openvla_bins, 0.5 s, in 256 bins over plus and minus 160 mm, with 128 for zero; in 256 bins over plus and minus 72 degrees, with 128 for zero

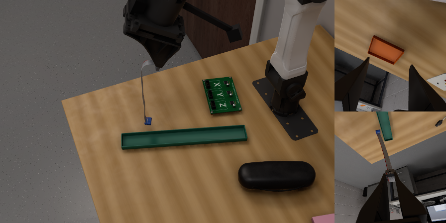R -12 -96 796, -41 60 68, 7 77 -64, 16. L 232 422 537, -32 68 66, 61 68 -40, 75. Camera 1610, -2 -64 -77

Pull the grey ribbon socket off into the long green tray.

128 128 128 128 128 128 21 128 128 128 128 128 128 255
